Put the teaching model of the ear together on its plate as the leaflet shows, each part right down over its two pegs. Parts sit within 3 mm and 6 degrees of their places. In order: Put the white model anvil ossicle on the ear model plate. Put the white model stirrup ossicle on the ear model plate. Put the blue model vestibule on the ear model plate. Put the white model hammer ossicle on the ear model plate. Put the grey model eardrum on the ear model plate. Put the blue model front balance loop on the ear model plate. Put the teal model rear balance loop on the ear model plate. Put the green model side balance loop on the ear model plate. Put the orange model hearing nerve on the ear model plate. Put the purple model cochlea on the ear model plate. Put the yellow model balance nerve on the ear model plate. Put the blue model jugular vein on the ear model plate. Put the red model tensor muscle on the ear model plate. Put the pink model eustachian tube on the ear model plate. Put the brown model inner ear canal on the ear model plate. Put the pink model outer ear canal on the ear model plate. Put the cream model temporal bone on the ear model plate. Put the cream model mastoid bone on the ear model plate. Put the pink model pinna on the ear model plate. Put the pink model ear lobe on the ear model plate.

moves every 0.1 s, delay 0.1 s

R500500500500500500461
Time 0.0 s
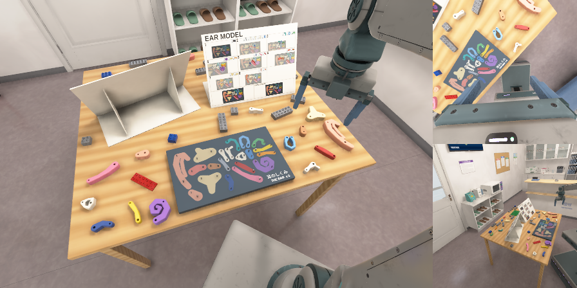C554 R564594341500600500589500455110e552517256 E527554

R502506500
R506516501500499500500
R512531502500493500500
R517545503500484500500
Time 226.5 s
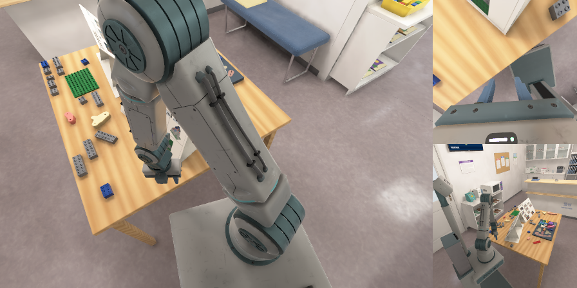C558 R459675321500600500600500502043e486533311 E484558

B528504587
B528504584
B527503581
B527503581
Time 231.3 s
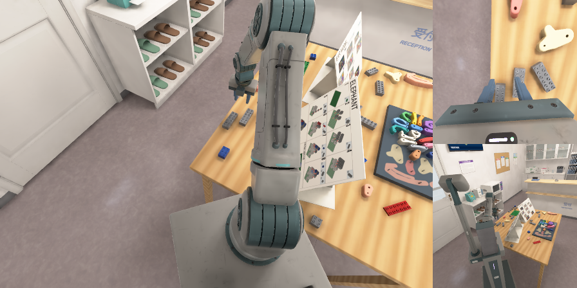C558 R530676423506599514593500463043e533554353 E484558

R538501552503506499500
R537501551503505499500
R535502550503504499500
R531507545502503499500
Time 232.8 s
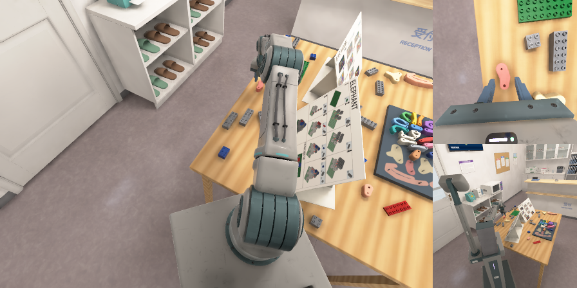C558 R555684460509598518588500453043e544591369 E484558

hold
hold
hold
R500510501
R499519501
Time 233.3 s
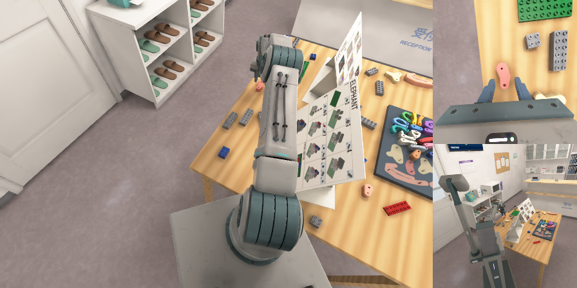C558 R555684459509598518588500453043e544591369 E484558

R499521500
R500515500500500500474
R500508500
hold
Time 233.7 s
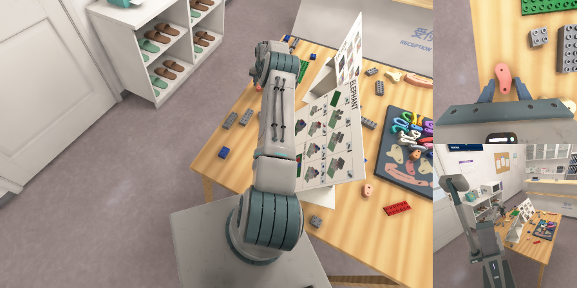C558 R555692460509598518588500453039e544597370 E484558

hold
R500499499
R500488499
R501475500
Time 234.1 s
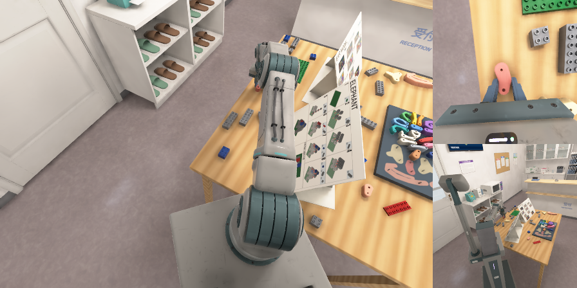C558 R555692460509598518588500453029e544597370 E484558

R503463498500503500500
R506459494500507500500
R516456488500519499500e503464489
R525456480500531500500e502463488
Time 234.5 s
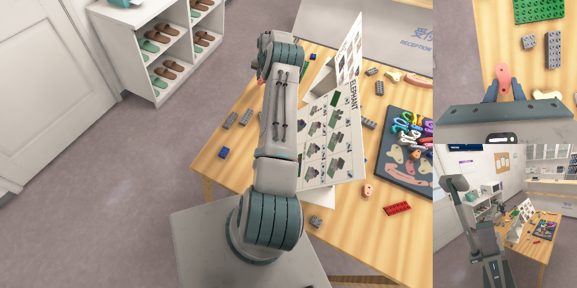C558 R556678459510598518586500449029e544586368 E484558

R530461476500538500500e499468488
R529467475500541500500e498475490
R529471475500542500500
R529471475500542500500
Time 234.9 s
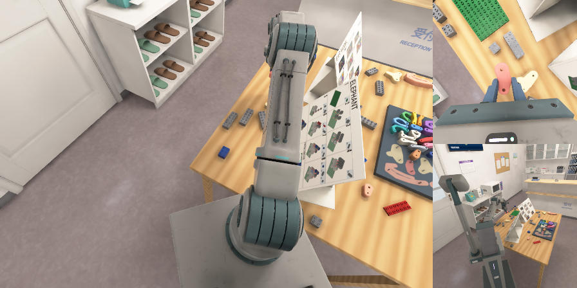C558 R568662449518598510548500412029e544572363 E484558

R529472475499542499500
R528472475499542499500
R528472476500542500500
R528471475500542500500
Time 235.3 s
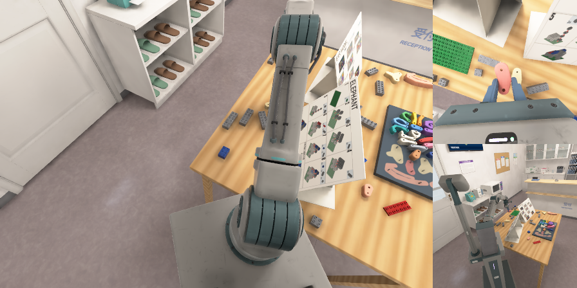C558 R580649438521598497487500401029e544566360 E484558

R527471475500542500500
R526471476500542499500
R526471475500542499500
R527472475500542500500
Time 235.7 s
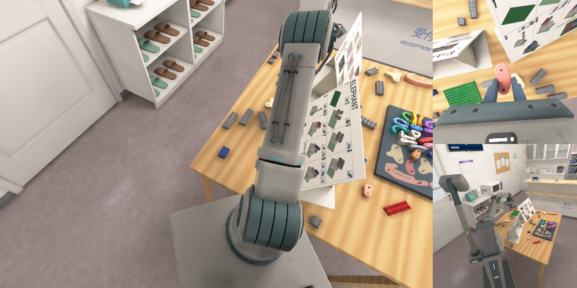C558 R592637428515598486430500428029e549564357 E484558

R527471476500542500500
R528470475499541500500
R530469474499534500500
R530470474500524500500
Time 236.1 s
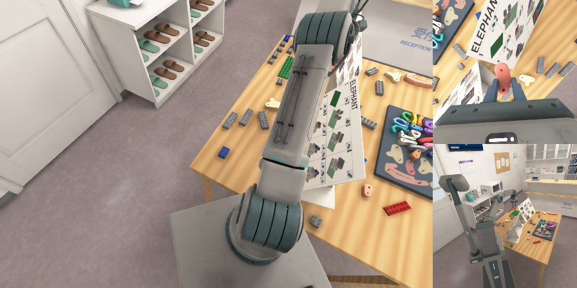C558 R604624417504598480401500483029e557563354 E484558

R525474479500513500500
R517481485500505500500
R509491493
R503497497
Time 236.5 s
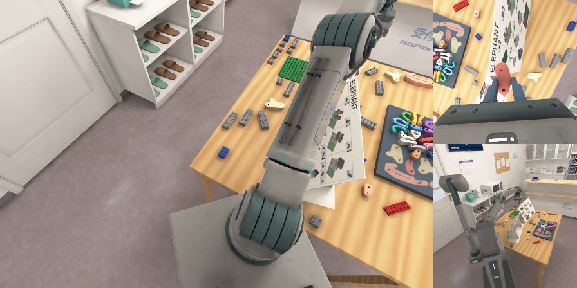C558 R615613409498598479400500507029e564561350 E484558

hold
hold
hold
B495500502
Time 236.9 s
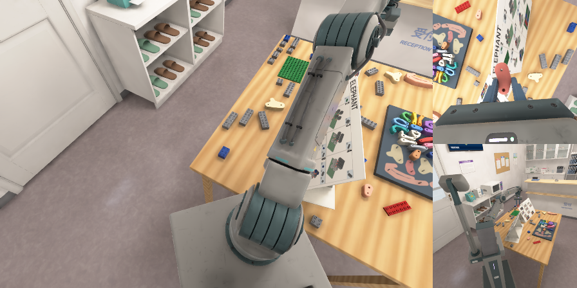C558 R616612408499598479400500507029e565561350 E484558

B487500505
B477500509
B468500514
B460499519
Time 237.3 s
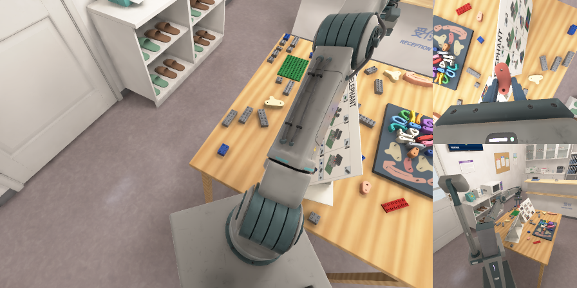C558 R616612408499598479400500507029e565561350 E484558

B452499522
R499499500 B446498523
B440498523
B436498524
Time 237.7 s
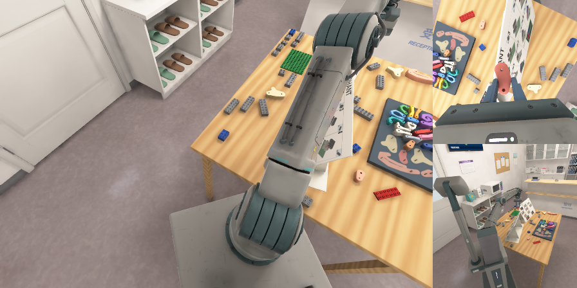C558 R616612408499598479400500507029e565561350 E484558

B433498524
B431498525
B430498526
B432498525
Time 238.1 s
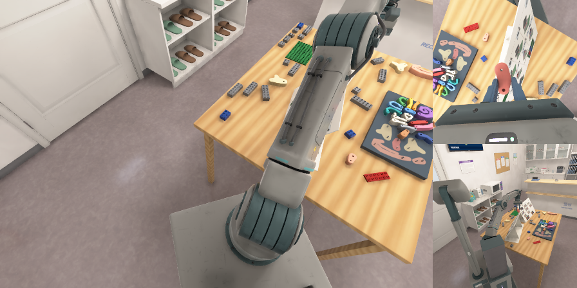C558 R616612408499598479400500507029e564561350 E484558

B434498524
B437498522
B442498520
B448499518
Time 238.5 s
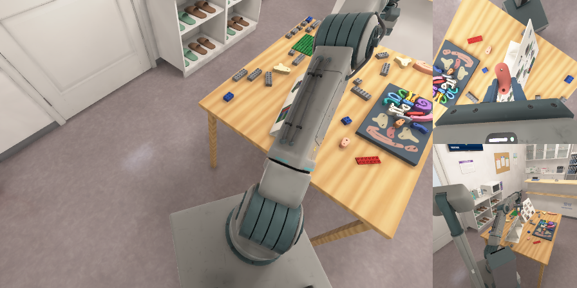C558 R616612408499598479400500507029e564561350 E484558

R500500501 B455499515
R501500500 B463499513
B471499510
B480499506
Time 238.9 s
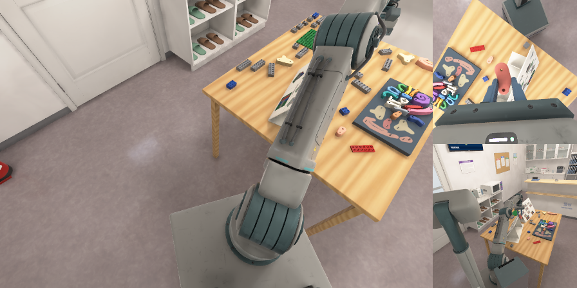C558 R616612408498598479400500507029e564561350 E484558

B490500502
B500500498
B510499489
B521499477
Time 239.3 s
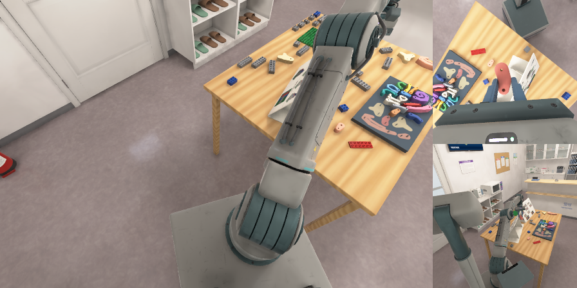C558 R616612408499598479400500507029e564561350 E484558

R501501500 B531499465
R501501501 B541498456
B549497445
R501500500500501500500 B556497437
